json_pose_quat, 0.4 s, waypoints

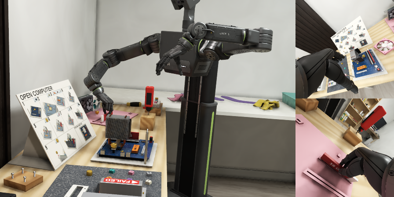R 409 -231 50, 1 0 -100, -45 89 0, 5, tips 13 29 105, 21 47 106, 5 47 106, -8 33 55, -18 33 50. L 494 294 351, 0 0 -100, -87 50 0, 81, tips 13 10 103, 18 -89 104, 3 -90 105, -11 -90 102, -24 -88 86. Base. Camera 1488 1208 513, -68 -71 -20, -73 68 6
{"right": {"position": [0.409, -0.231, 0.050], "rotation": [0.003, -0.232, 0.973, 0.000], "gripper": 0.005, "thumb": [0.013, 0.029, 0.105], "index": [0.021, 0.047, 0.106], "middle": [0.005, 0.047, 0.106], "ring": [-0.008, 0.033, 0.055], "little": [-0.018, 0.033, 0.050]}, "left": {"position": [0.494, 0.294, 0.351], "rotation": [0.000, -0.500, 0.866, -0.002], "gripper": 0.081, "thumb": [0.013, 0.010, 0.103], "index": [0.018, -0.089, 0.104], "middle": [0.003, -0.090, 0.105], "ring": [-0.011, -0.090, 0.102], "little": [-0.024, -0.088, 0.086]}, "base": [0.000, 0.000, 0.000]}

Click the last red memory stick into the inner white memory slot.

{"right": {"gripper": 0.000, "thumb": [0.020, 0.074, 0.072], "index": [0.014, 0.023, 0.092], "middle": [0.003, 0.025, 0.090], "ring": [-0.008, 0.033, 0.052], "little": [-0.017, 0.033, 0.047]}}
